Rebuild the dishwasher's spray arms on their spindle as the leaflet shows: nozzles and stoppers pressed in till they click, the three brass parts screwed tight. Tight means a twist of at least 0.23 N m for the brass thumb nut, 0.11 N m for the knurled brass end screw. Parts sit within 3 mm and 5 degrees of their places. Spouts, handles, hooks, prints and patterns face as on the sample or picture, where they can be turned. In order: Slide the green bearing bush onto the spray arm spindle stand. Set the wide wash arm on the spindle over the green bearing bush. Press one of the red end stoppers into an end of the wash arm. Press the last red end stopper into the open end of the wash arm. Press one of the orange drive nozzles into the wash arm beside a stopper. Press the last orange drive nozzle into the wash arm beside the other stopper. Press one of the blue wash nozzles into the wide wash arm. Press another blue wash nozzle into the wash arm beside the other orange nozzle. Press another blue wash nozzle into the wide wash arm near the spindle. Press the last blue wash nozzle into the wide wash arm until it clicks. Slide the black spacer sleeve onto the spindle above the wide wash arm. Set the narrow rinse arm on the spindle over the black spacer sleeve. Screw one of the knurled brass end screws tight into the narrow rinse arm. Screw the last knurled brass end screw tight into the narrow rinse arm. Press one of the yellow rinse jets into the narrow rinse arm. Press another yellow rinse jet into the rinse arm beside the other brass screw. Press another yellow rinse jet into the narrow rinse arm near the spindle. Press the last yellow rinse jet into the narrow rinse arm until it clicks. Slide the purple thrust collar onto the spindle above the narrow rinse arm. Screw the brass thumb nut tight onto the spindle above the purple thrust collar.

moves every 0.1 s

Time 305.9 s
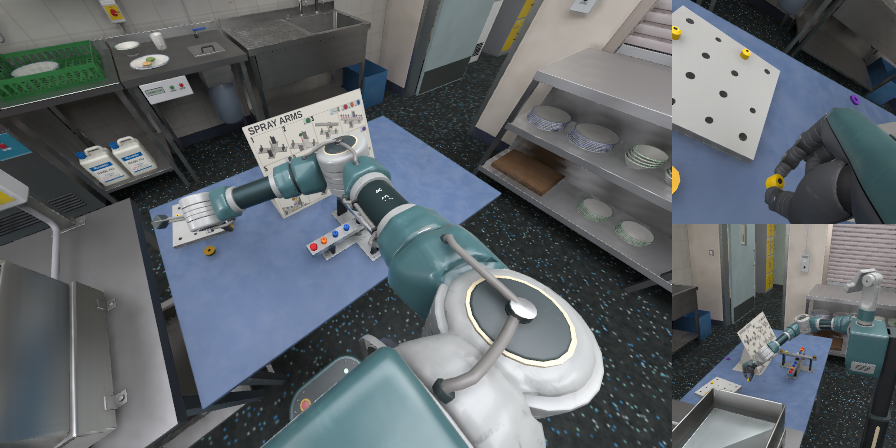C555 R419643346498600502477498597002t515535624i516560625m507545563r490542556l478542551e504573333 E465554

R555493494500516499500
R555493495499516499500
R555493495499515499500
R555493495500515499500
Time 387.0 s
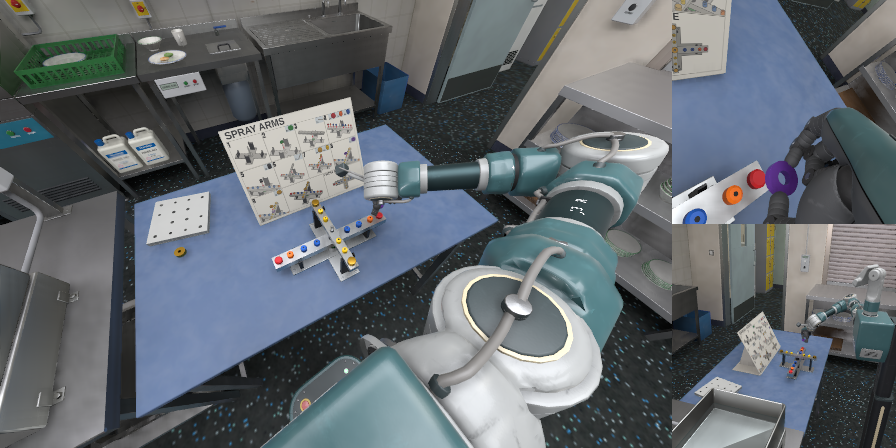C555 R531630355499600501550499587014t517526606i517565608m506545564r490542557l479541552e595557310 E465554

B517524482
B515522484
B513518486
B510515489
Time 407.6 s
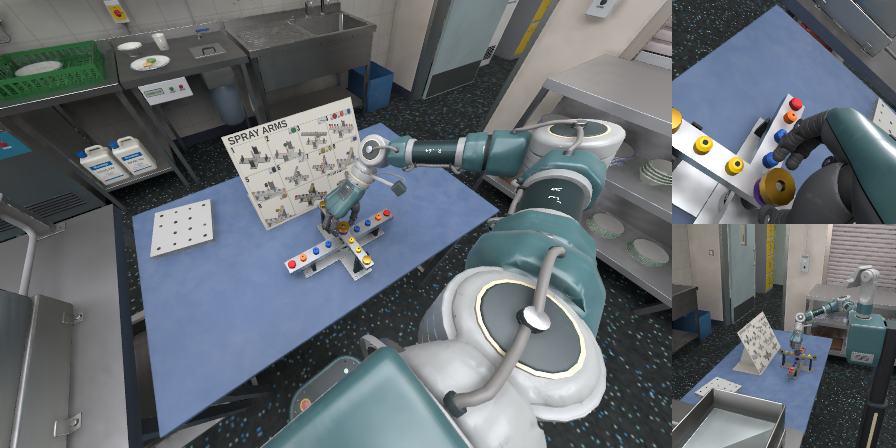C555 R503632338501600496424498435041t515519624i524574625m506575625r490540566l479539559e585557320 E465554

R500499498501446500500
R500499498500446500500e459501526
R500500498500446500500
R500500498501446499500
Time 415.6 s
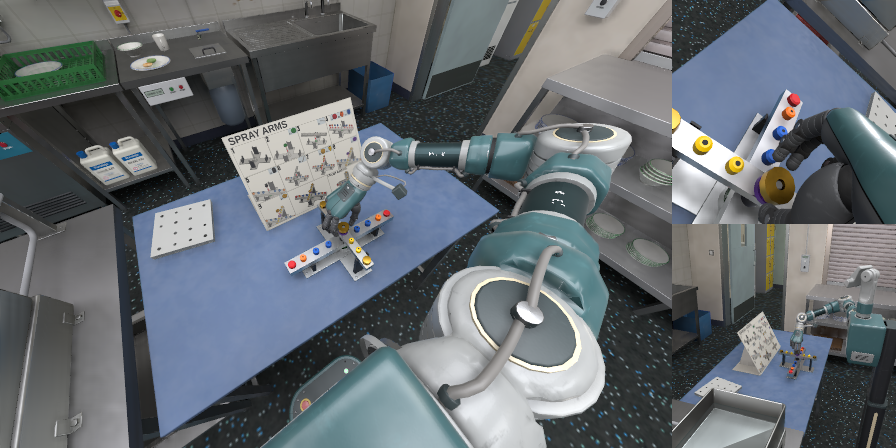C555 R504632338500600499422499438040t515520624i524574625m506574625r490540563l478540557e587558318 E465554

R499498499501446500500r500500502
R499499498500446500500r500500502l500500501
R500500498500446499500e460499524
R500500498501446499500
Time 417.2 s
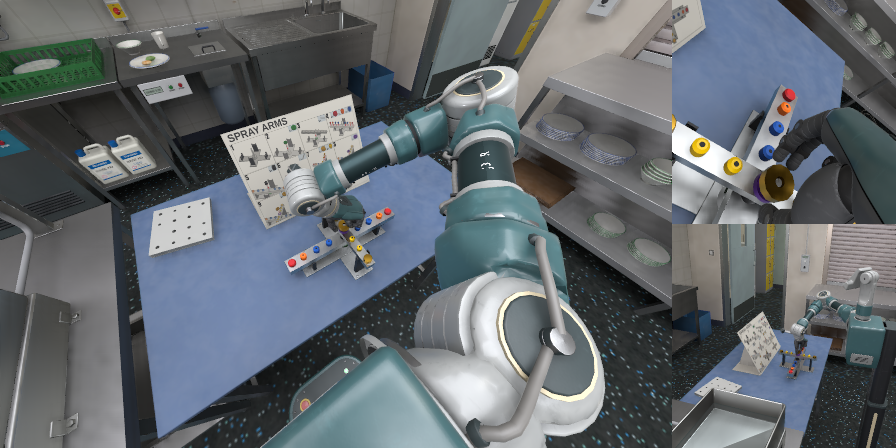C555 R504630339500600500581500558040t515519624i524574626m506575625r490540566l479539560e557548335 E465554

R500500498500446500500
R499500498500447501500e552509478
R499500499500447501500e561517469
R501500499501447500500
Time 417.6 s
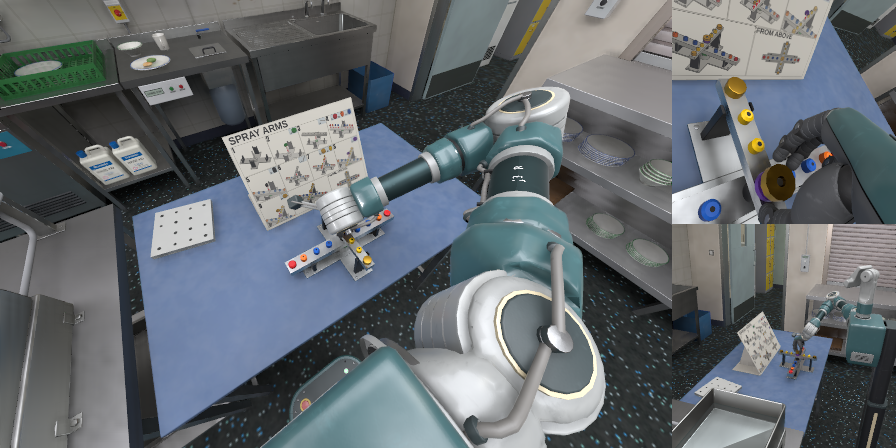C555 R504632338499600499527501596040t515519624i524574626m506575625r490540566l479539560e576552327 E465554

R501500499501446500500e560513452
R500499499501448501500
R500499500500452501500
R499498501500457501500
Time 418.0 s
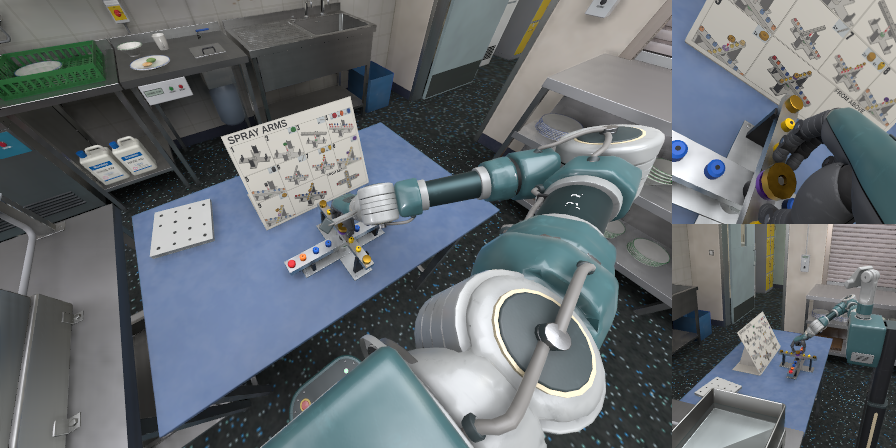C555 R503631338500600500454500589040t515519624i524574626m506575625r490540566l479539560e595556310 E465554

R499498501500464501500
R499499501500474501500t500503500i500496500m500497500
R500499500500488501500t500509500i500494500m500491500
R500499499500498501500t500509500m500490500
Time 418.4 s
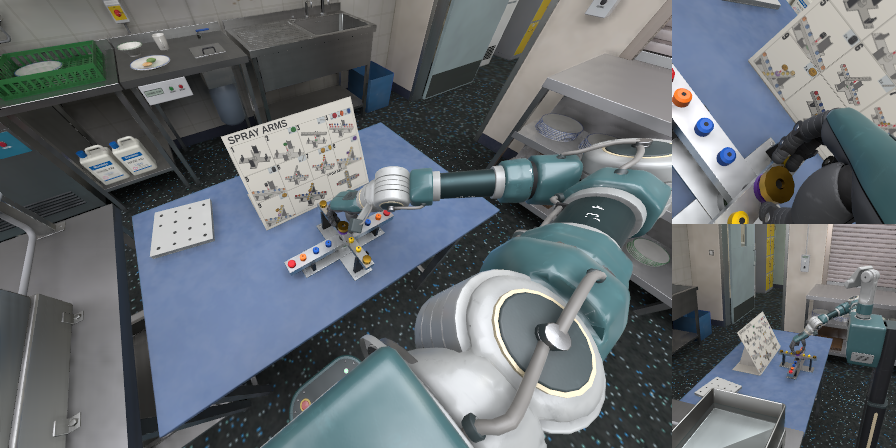C555 R503631338500600500419500559037t515521624i524572626m506573625r490540566l479539560e599556305 E465554

Rt500504500i500494500m500496500
Rt500501500i500499500m500500499
Rt501508498i500496499m500497498r500500499l500500499
Rt501514496i499494498m500494498r500500497l501500497
R499500498500505500500t501511497i499495498
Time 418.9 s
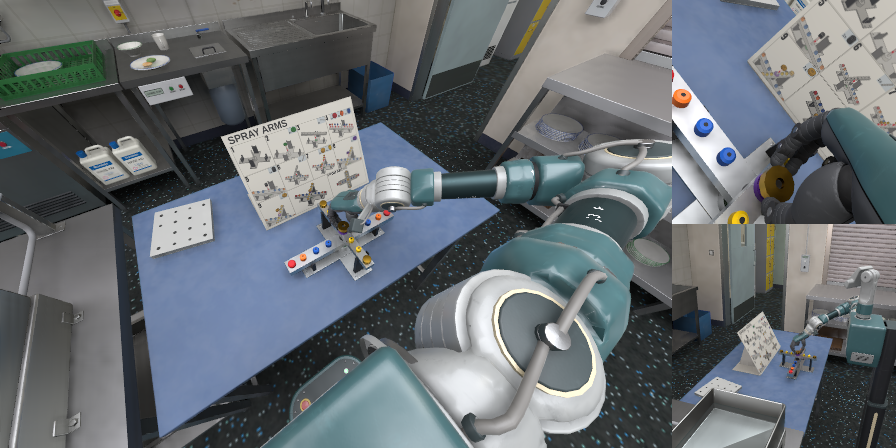C555 R503631338499600499419500559028t515525624i524568625m506568625r490540565l479539559e599556305 E465554

R499500498500518500500t501511498i499494499m500494499r500500497l501501497
R499500498500532499500r500500497l501500497
R500500499500542499500t502513497m500493498
R499500499500547500500t503515496i499492498m500492497r500500497l500500498
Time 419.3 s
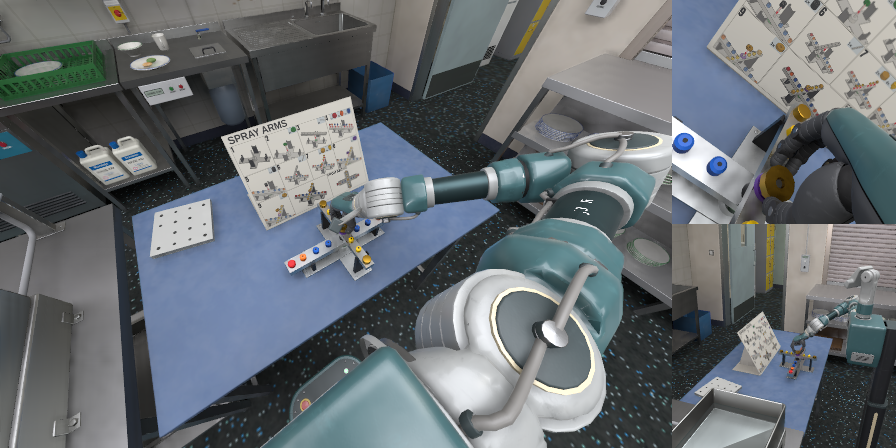C555 R503631338500600499441500581026t514526624i524567626m506568625r490540561l479539555e595556310 E465554

R499500499501551500500t503516496i499491498m500491497l500500498
R499500498501553500500r500501497
R499500498500553499500l500501498
R499500498500554499500r500501498
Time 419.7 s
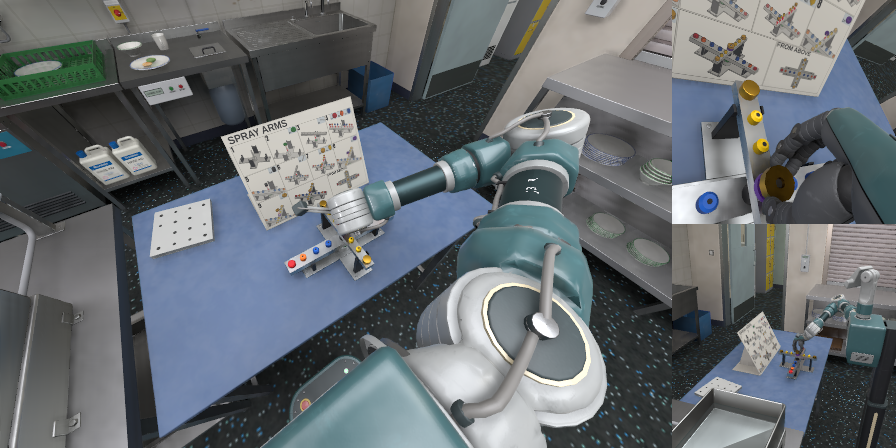C555 R503631339498600500519500598026t514526624i524567626m506567625r490541558l479539553e577557326 E465554

R499500498500554499500e452504526
R499500498500554499500
R499500498499554499500t504516495r499501499l500501499e464496515
R499500497499554500500e466483513
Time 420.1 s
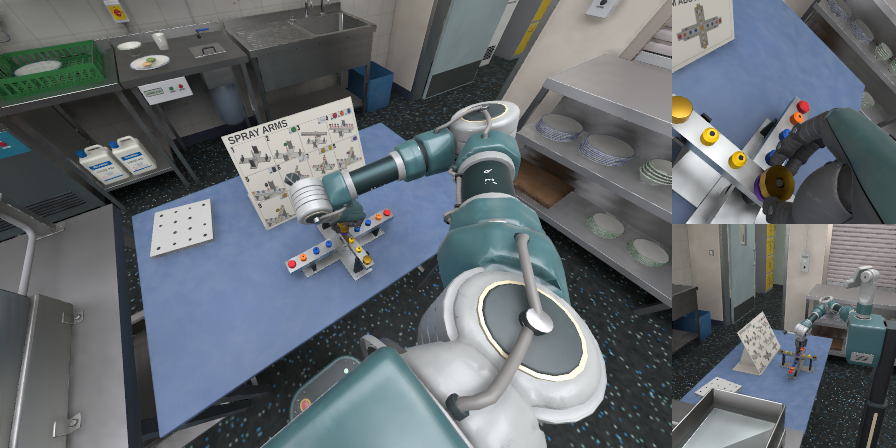C555 R504631339499600501582500557026t514527624i524567626m506567625r490541557l479541551e560558334 E465554

R499499498499554500500
R499499498499554500500t503515496i498491497r500502499l500501500e485491505
R499499498499554500500
R499499499500554500500
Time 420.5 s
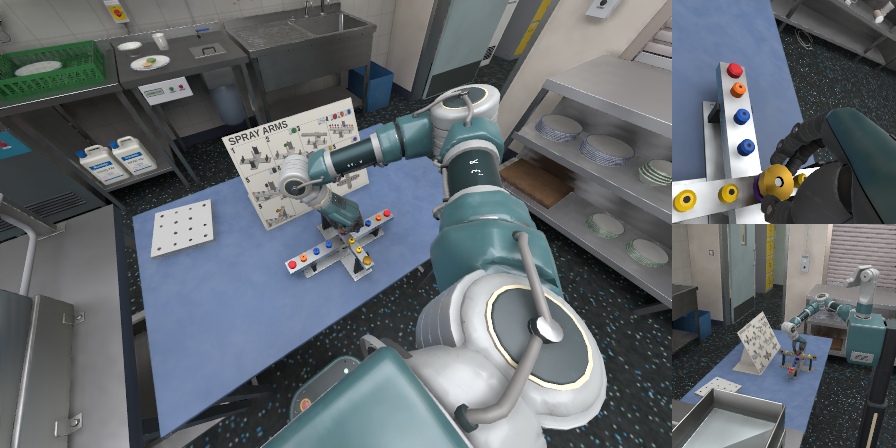C555 R504632339500600501600500494026t516527624i524568626m506567625r490543556l478542551e552554337 E465554

R499499499500553500500
R499499499500553501500e514505496
R499499499500553501500
R499499499500553500500t501510498i499493498m500494498
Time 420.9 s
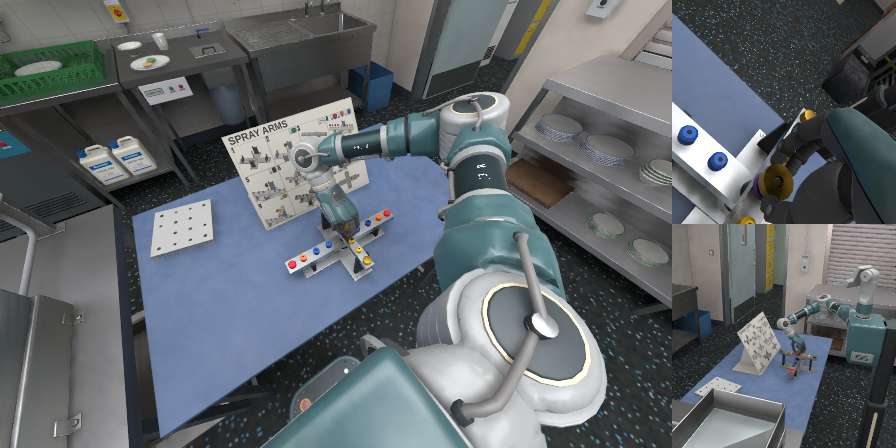C555 R504632339501600500560500420026t517527624i524568625m506567625r490543556l478542551e558556335 E465554

R500500499500553500500t500510498
R500500499500553500500
R500499499500553501500m500495498
R500500498500553501500
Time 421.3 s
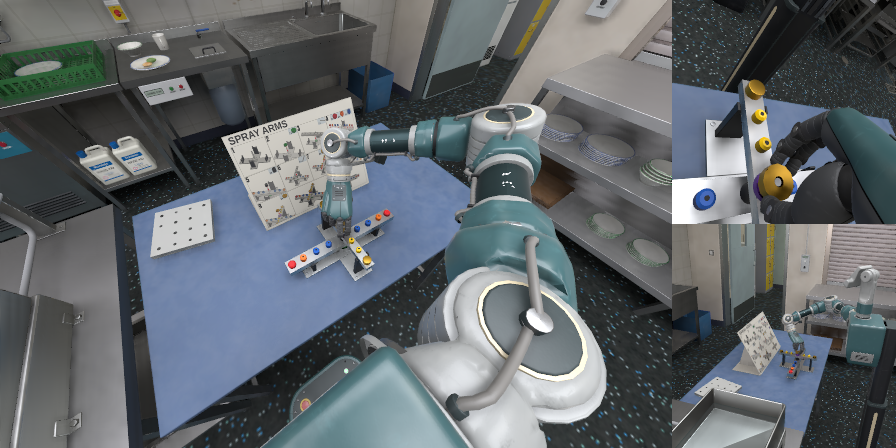C555 R504632339501600499488500401026t516526624i524568625m506567625r490543556l478542551e571558329 E465554

R500500498500553500500
R500500498500553500500
R500500498501553500500
R500500498501552500500
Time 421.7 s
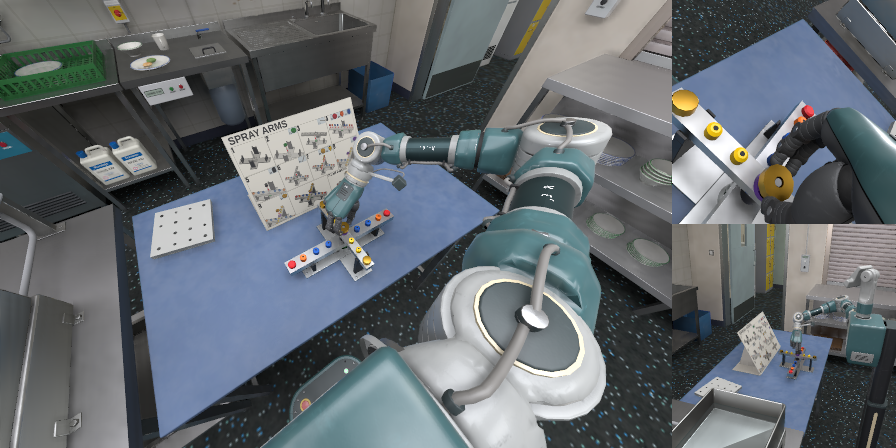C555 R504632338501600499422500437026t515526624i524567625m506567625r490543556l478542551e586557319 E465554

R500500498500550500500t502513497
R500500498500547501500t502516496i498492499m500493498
R500500498500541501500t502517495i498491498
R500500498500533500500t502515496i499492498
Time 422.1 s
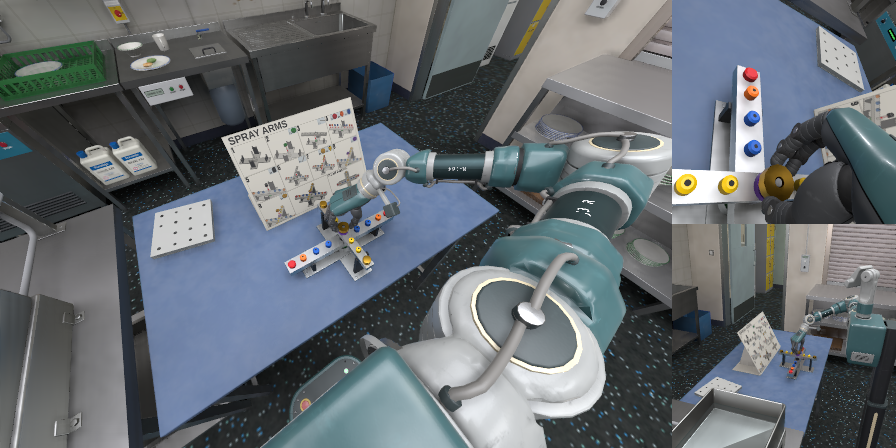C555 R504632338500600499400500498026t515527624i524567626m506567625r490543556l478542551e597556308 E465554

R499500498500522500500t501506499i500496499m500497499
R498500498500511500500t500499500i500500499m500500499
R498500497500504500500t501499500i500501500m500501500
Rt501499500i500502500m500502500
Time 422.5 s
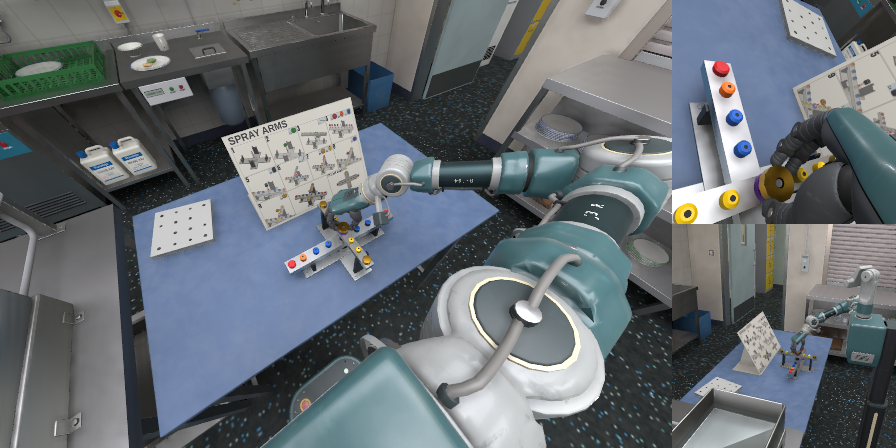C555 R503632338500600499402500519028t514524624i524568625m506568625r490543556l478542551e598556306 E465554

Rt501498500i500503500m500503500
R499499498t501497500i500505500m500504500
Rt501495500i500505500m500505500r500498504l501498503
Rr500499503l500499503
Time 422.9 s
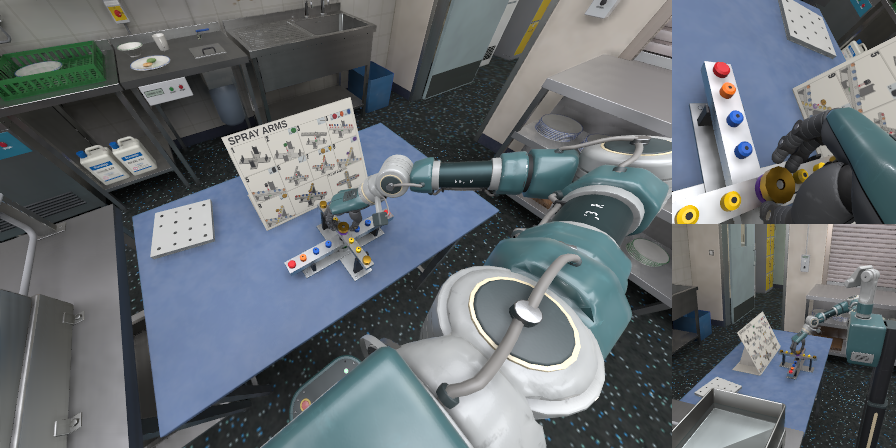C555 R503632338500600499402500519036t515521624i524573625m506572625r490543557l478542551e598556306 E465554

Rr500498507l501498505
R500500499500490500500r500499504l500499503
R500500499500476500500r500500504
R499500499500464500500r500500502l500500502
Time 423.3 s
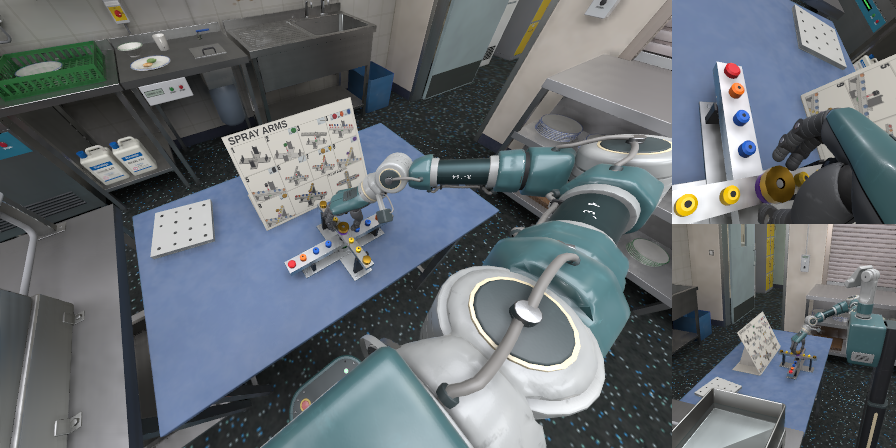C555 R503632338500600499400500510041t515519624i524574625m506574625r490541562l478540556e597556308 E465554

R499499498500456500500r500500502
R499499498500451500500r500500502e475502527
R499499498500448500500r500500502l501500502
R498499499500447500500r500499501
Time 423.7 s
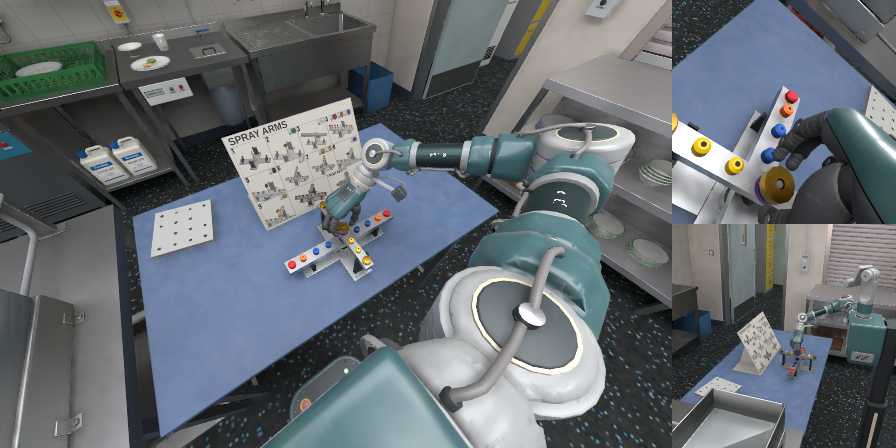C555 R504633338501600499419500441041t515519624i524574625m506574625r490541565l478540558e587558318 E465554

R499499498500446500500r500499501e463502529
R500499498500446500500
R500499499500446500500
R500500498500446499500
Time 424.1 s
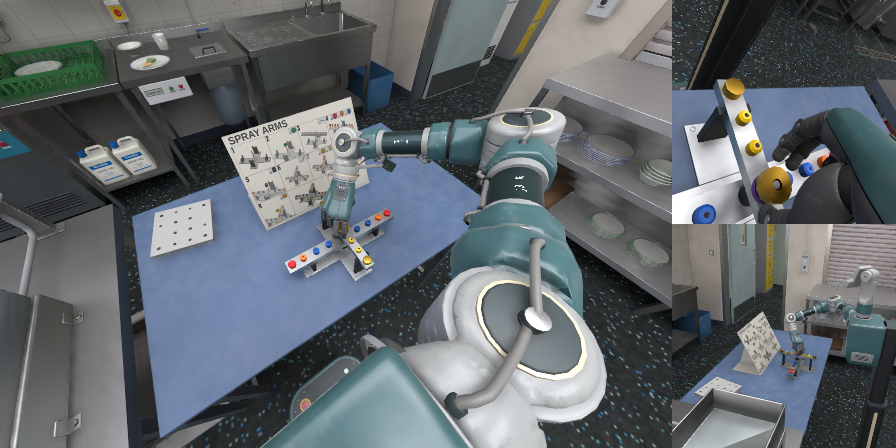C555 R504632338500600499484499401041t515519624i524574625m506574625r490540566l479540559e572558329 E465554

R500500498501446499500e462498518
R500500499501446500500
R500500499501446500500
R501500498501446499500
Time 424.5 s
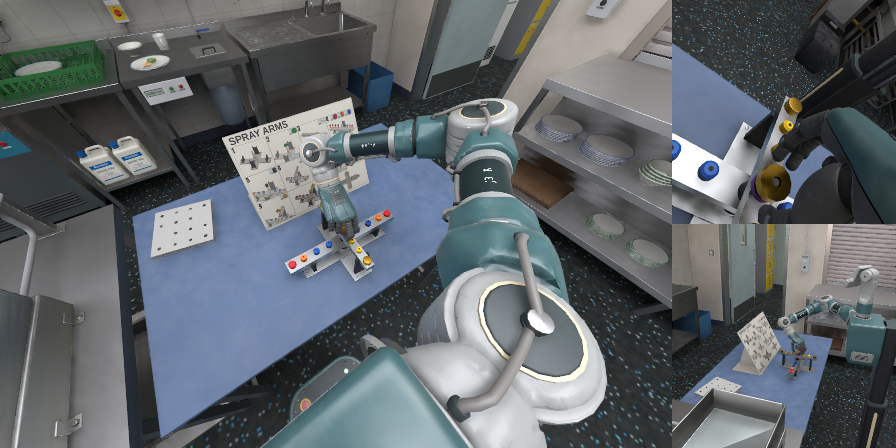C555 R504632338500600500549500413041t515519624i524574625m506574625r490540566l479540559e559558335 E465554

R500500499501446499500e482495506
R500500499501447500500e484486506
R500499499500447500500e489483503
R500499499500447500500
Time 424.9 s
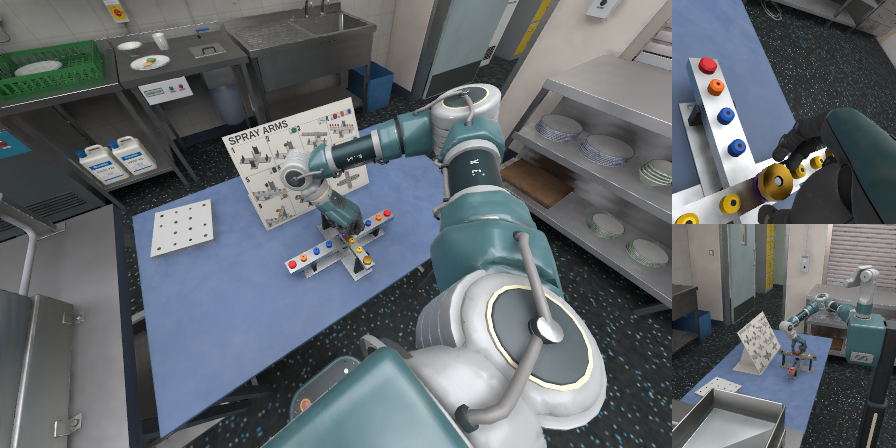C555 R504632338500600501598500481041t515519624i524574625m506574625r490540566l479540559e553553337 E465554

R500499499500446500500
R500500499500446500500e510491497
R500500499500447500500
R500500499501447500500e528497491
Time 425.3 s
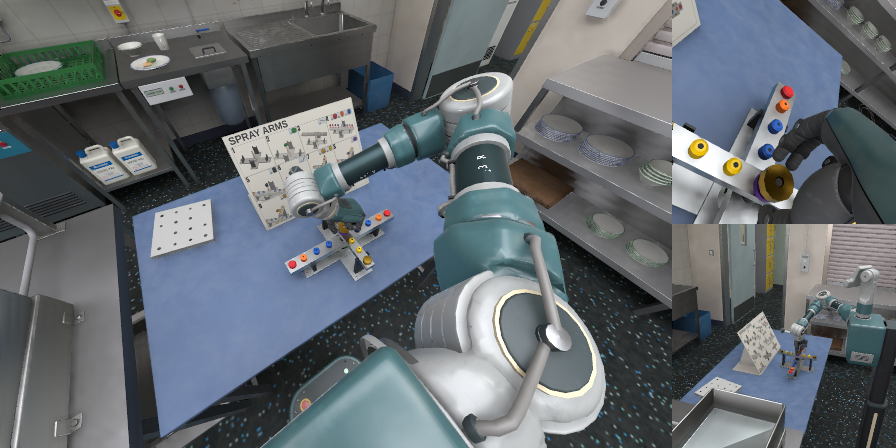C555 R504632339499600500583501555041t515519624i524574625m506574625r490540566l479540559e556550336 E465554

R500500498501447500500
R500500498500447500500e548509479
R499500498500447500500
R500500499500446501500e565516461
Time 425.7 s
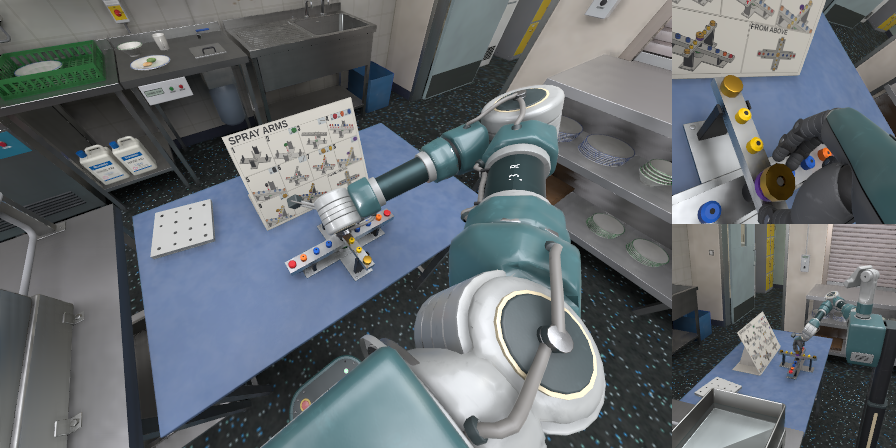C555 R504632338499600499522501598041t515519624i524574625m506574625r490540566l479540559e574552328 E465554

R500499499500446501500
R501499500501448501500
R500498500501451501500
R499499500500455501500
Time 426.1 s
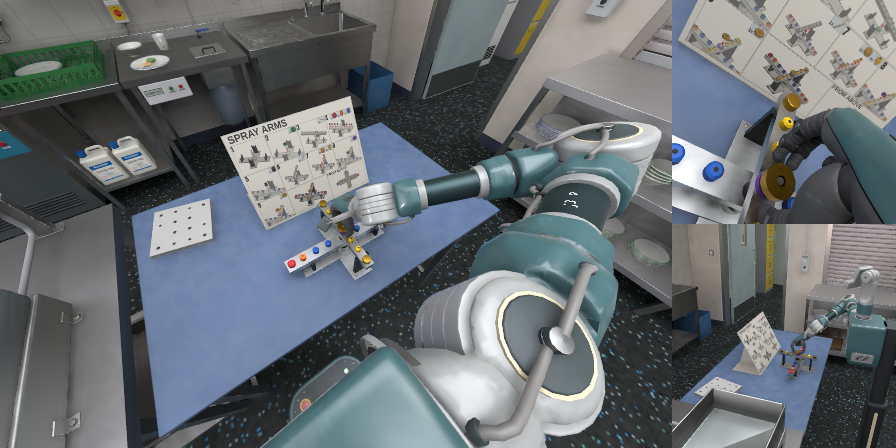C555 R503631338500600499449501586041t515519624i524574625m506574625r490540566l479540559e594555311 E465554

R499499500500463501500
R499499501500472501500t500503500i499498500m500498500
R500499500500485501500t500509500i499492500m500492500
R500499500500496501500t500502500i500499500m500499500
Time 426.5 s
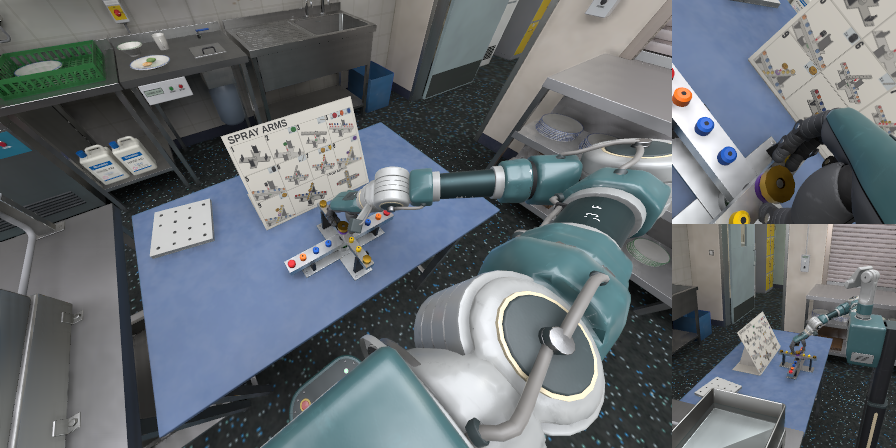C555 R503631338500600499420501559038t515520624i524573625m506573625r490540566l479540559e599556305 E465554

R500499498500501501500t500507499i500497500m500497500r500500499l500500499
Rt500499500i500497500m500497500r499500500l500499500
Rr500500501
R499500499i500495500m500498500
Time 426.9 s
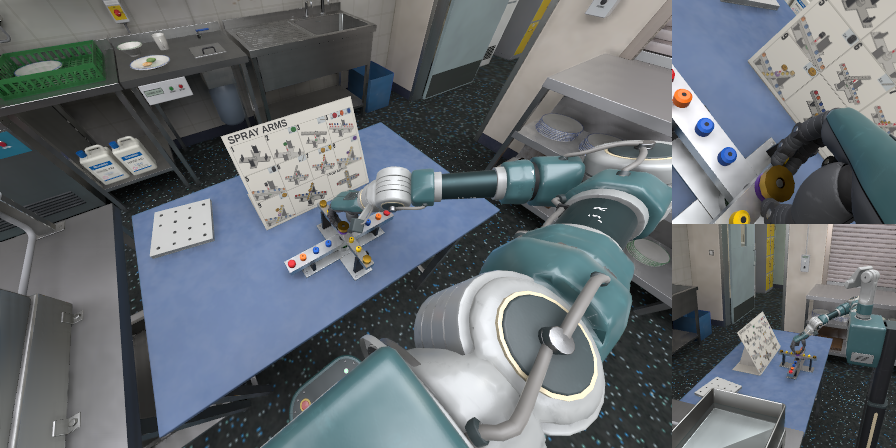C555 R503631338499600499419500559029t515524624i524568625m506568625r490540566l479539559e600556305 E465554

R499500499500503499500t500505499i500499499m500498499r500500499
R500500498500515499500t501512497i499496498m500496498r500500497l500501498
R500500498500529500500t501513497m500495498l501500497
R500500498501540500500t501510498i499495499r500500497l501501497
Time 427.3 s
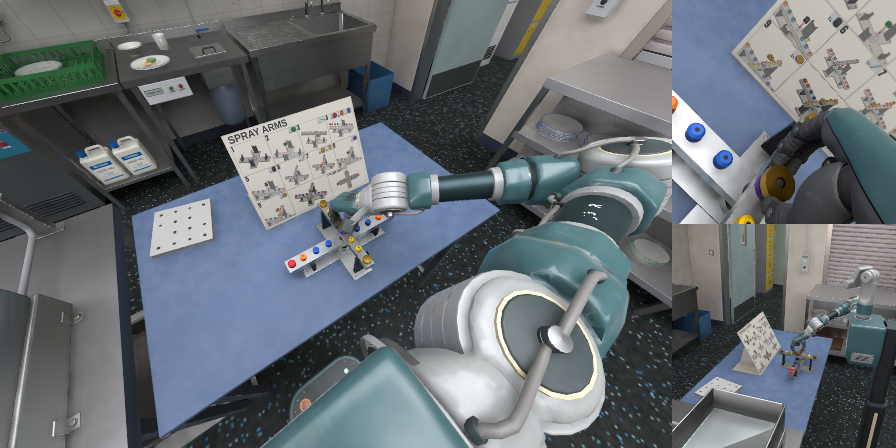C555 R503631338499600499433500574026t515526624i523567625m506568625r490540564l479539558e598556307 E465554

R499499499501546500500m500494498r500500497l501501497
R499499499500550500500t501510498i499493499m500493498r500500497
R499500499500553500500t501512497r500500497l500500498e455504539
R499500498500554500500t501514496i499493498m499492497r500500497l500500498
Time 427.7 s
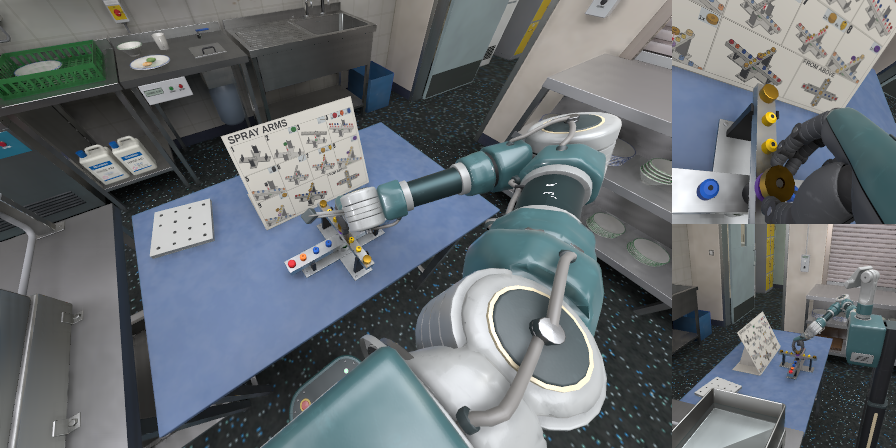C555 R503631339498600500496500600026t515526624i523566625m507567625r490540561l479540554e584556321 E465554

R500499498500554499500t501515496l500500498e448505533
R500499498500554499500r500501497l500501498
R500499498500554499500i499493498l500501498
R500499497499553500500e464501514
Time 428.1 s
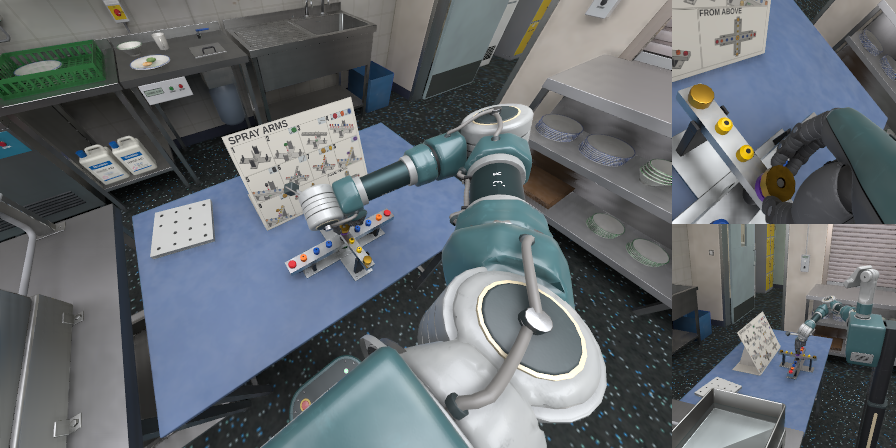C555 R504632339499600501567500574025t515527624i523566625m506567625r490541557l478541552e564559332 E465554

R499499497499553500500e466485513
R499499497500554500500r500501499l500501499e471477511
R499499498500554500500e482486506
R499499498499554500500
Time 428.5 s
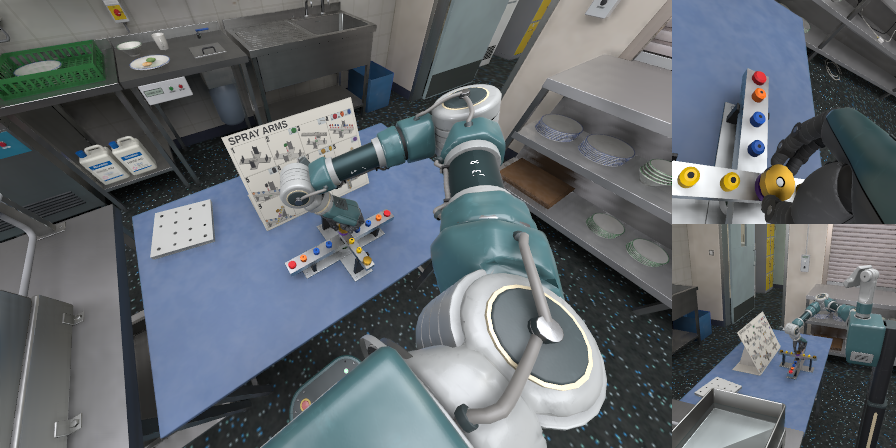C555 R504633339500600502600500508025t516527624i523567625m506568625r490542556l478542551e553554336 E465554

R499499498499554500500i499492498r499502499
R499499498500553501500
R499499498500553501500e514504496
R499499498500554501500
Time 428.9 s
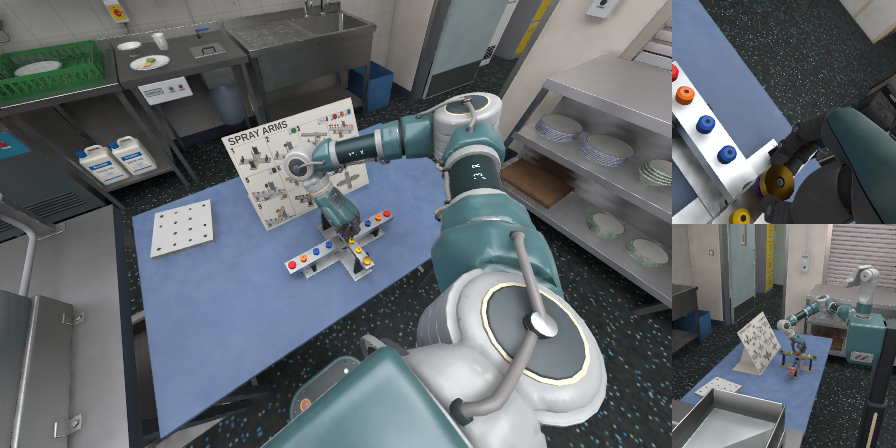C555 R504633338501600501577500437025t516527624i524567625m506568625r490543556l478542550e555557335 E465554

R499499498500554501500
R499499498500553501500
R499499498500553501500t498514496
R499499498500554501500
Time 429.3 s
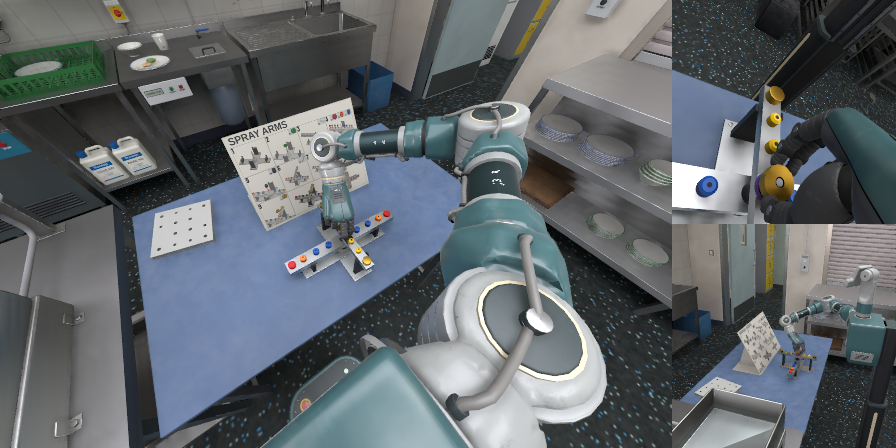C555 R504633338502600499512499401025t516527624i524566625m506567625r490543556l478542550e566558331 E465554

R499499498501554501500
R499499499501553501500
R499500499501553501500
R499500499500553501500
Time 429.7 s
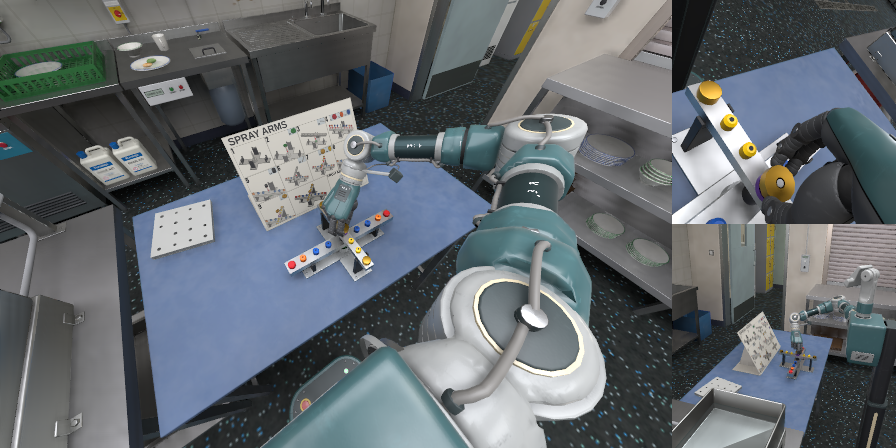C555 R504633338501600499439500420025t515526624i524566625m506567624r490543556l478542550e581558322 E465554

R499500499500553500500
R500500500500551500500
R500500500501549500500
R500500499501543500500
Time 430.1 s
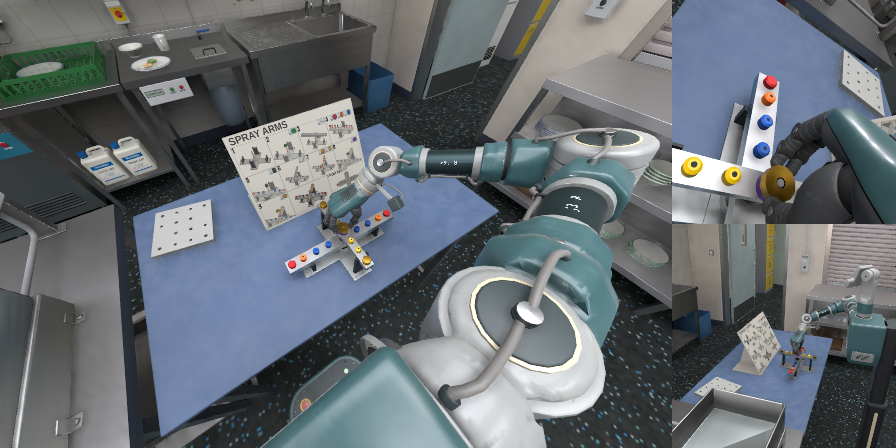C555 R504633338501600499402501481025t515526624i524566625m506567624r490543556l478542550e594557311 E465554

R500500499500535500500
R499499499500524501500t500507498i500497499m500496499
R499499499500513501500t501500500i500499500m500499500
R498499499500505500500t500499500i500501500m500501500
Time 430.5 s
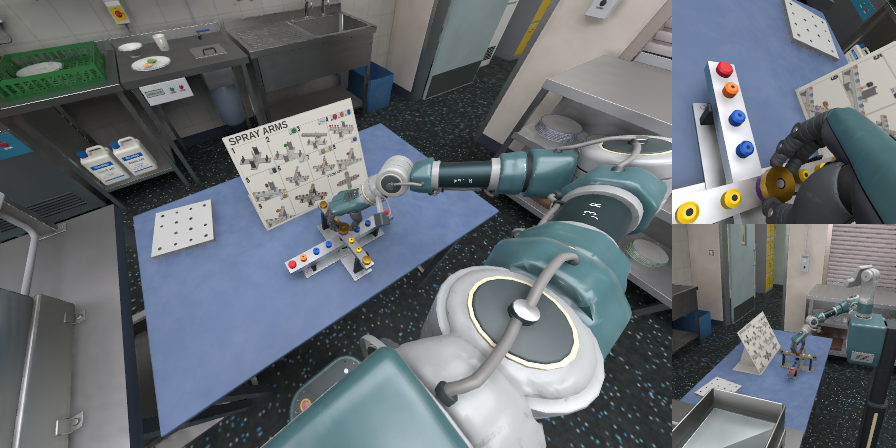C555 R503633338499600499402499518027t514525624i524566625m506568625r490543556l478542550e598556307 E465554

Rt500499500i500502500m500502500
Rt500499500i500503500m500502500
Rt500498500i500503500m500503500
Rt500496500i500505500m500504500r500498504l500498503
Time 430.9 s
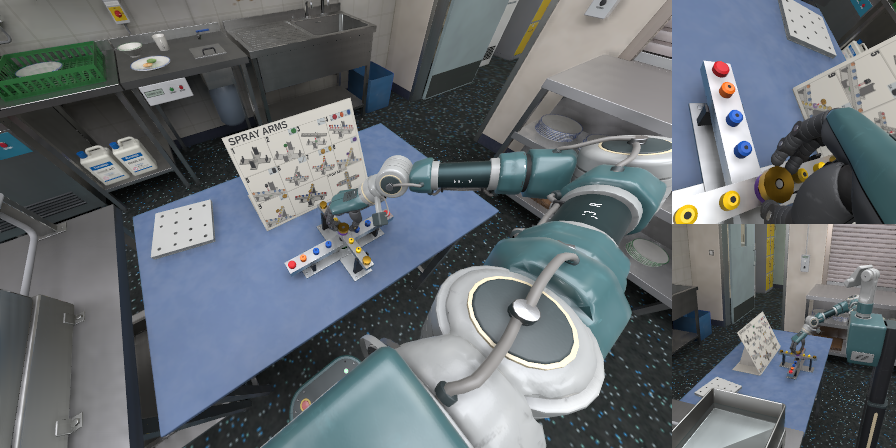C555 R503633338500600499402500519033t515523624i524570625m506571625r490543556l478542550e598556307 E465554

Rt500496500i500505500m500504500l500499503
Rr500498507l501498506
R500500498500493500500r500500504l501499503
R500500498500479500500r500500504l501498503
